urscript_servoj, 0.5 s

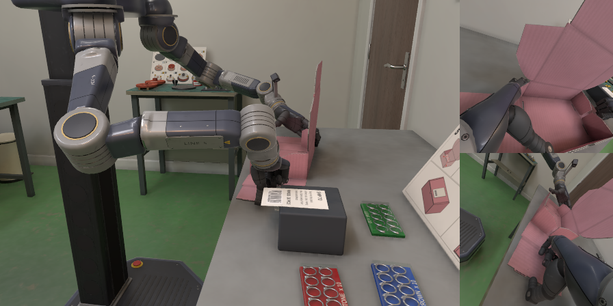R joints 65 55 -79 77 94 -79 -77, 466 -250 799, 2 8 -100, 15 99 8, 32, tips 15 14 107, 16 78 107, 6 43 74, -10 40 66, -22 39 60. L joints 59 59 -99 85 108 -30 20, 524 79 853, -14 -86 -49, -99 8 14, 96, tips 24 37 106, 21 -130 107, 4 -131 108, -13 -130 104, -31 -124 85. Torso joints 534. Base. Camera 509 -1001 1158, -15 94 -32, 99 16 -1
servoj([1.1327, 0.9588, -1.3845, 1.3403, 1.6369, -1.3837, -1.3390]) # right
rq_move(171) # right
set_thumb([0.015, 0.014, 0.107]) # right
set_index([0.016, 0.078, 0.107]) # right
set_middle([0.006, 0.043, 0.074]) # right
set_ring([-0.010, 0.040, 0.066]) # right
set_little([-0.022, 0.039, 0.060]) # right
servoj([1.0329, 1.0236, -1.7279, 1.4815, 1.8910, -0.5282, 0.3462]) # left
rq_move(0) # left
set_thumb([0.024, 0.037, 0.106]) # left
set_index([0.021, -0.130, 0.107]) # left
set_middle([0.004, -0.131, 0.108]) # left
set_ring([-0.013, -0.130, 0.104]) # left
set_little([-0.031, -0.124, 0.085]) # left
set_torso([0.534])
set_base([0.000, 0.000, 0.0000])

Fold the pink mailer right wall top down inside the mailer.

servoj([1.1478, 0.9231, -1.3116, 1.2973, 1.7548, -1.4391, -1.4210]) # right
rq_move(177) # right
set_thumb([0.016, 0.015, 0.105]) # right
set_index([0.016, 0.078, 0.108]) # right
set_middle([0.006, 0.044, 0.075]) # right
set_little([-0.021, 0.039, 0.060]) # right
servoj([1.0469, 0.9732, -1.7370, 1.4787, 1.8734, -0.4985, 0.2814]) # left
set_thumb([0.003, 0.028, 0.111]) # left
set_index([0.020, -0.128, 0.109]) # left
set_middle([0.005, -0.129, 0.109]) # left
set_ring([-0.012, -0.130, 0.105]) # left
set_little([-0.031, -0.126, 0.083]) # left
set_torso([0.533])
set_base([0.000, 0.000, 0.0003])
